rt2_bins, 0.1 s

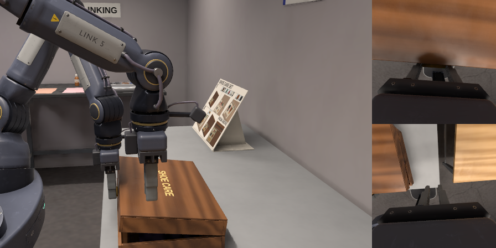R 427 -227 1074, 0 0 -100, 1 -100 0, 20. L 349 112 939, 3 -1 -100, 1 -100 1, 60. Base. Camera 372 -901 1366, 17 96 -24, 98 -17 1

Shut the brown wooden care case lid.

0 128 128 128 128 128 128 208 127 128 124 128 128 128 123 128 128 128
